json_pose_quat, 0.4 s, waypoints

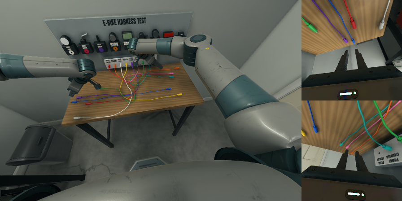R 777 -197 96, 20 -68 -71, 96 28 0, 28. L 611 387 91, 18 68 -71, -97 25 0, 28. Base. Camera 129 -11 560, 58 -10 -81, -17 -99 0
{"right": {"position": [0.777, -0.197, 0.096], "rotation": [0.306, 0.556, 0.739, -0.228], "gripper": 0.028}, "left": {"position": [0.611, 0.387, 0.091], "rotation": [0.302, -0.568, 0.729, 0.233], "gripper": 0.028}, "base": [0.000, 0.000, 0.000]}

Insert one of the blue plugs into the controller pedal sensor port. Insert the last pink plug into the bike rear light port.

{"right": {"position": [0.780, -0.285, 0.058], "rotation": [0.271, 0.648, 0.660, -0.268]}, "left": {"position": [0.605, 0.411, 0.058], "rotation": [0.283, -0.620, 0.687, 0.254]}}
